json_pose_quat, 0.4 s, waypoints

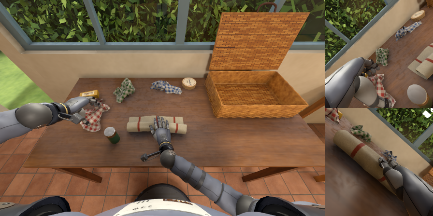R 441 20 -4, 39 7 -92, 90 16 40, 30, tips 55 104 74, 26 144 96, 4 154 101, -18 145 97, -40 122 86. L 451 319 204, 17 -3 -99, -97 17 -17, 80, tips 15 1 125, 21 -94 125, 4 -94 125, -13 -95 122, -27 -93 108. Base. Head 0 52. Camera 124 0 664, 62 0 -79, 0 -100 0
{"right": {"position": [0.441, 0.020, -0.004], "rotation": [0.130, 0.629, 0.750, 0.158], "gripper": 0.030, "thumb": [0.055, 0.104, 0.074], "index": [0.026, 0.144, 0.096], "middle": [0.004, 0.154, 0.101], "ring": [-0.018, 0.145, 0.097], "little": [-0.040, 0.122, 0.086]}, "left": {"position": [0.451, 0.319, 0.204], "rotation": [0.054, -0.641, 0.763, -0.066], "gripper": 0.080, "thumb": [0.015, 0.001, 0.125], "index": [0.021, -0.094, 0.125], "middle": [0.004, -0.094, 0.125], "ring": [-0.013, -0.095, 0.122], "little": [-0.027, -0.093, 0.108]}, "base": [0.000, 0.000, 0.000], "head": [0.001, 0.907]}

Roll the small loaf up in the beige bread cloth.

{"right": {"position": [0.462, 0.020, -0.012], "rotation": [0.125, 0.628, 0.754, 0.147], "gripper": 0.028, "thumb": [0.055, 0.104, 0.075], "index": [0.027, 0.139, 0.102], "middle": [0.004, 0.154, 0.102], "ring": [-0.017, 0.144, 0.098]}, "left": {"position": [0.452, 0.319, 0.203], "thumb": [0.015, 0.001, 0.124], "middle": [0.004, -0.095, 0.125], "ring": [-0.012, -0.094, 0.122], "little": [-0.028, -0.096, 0.107]}}
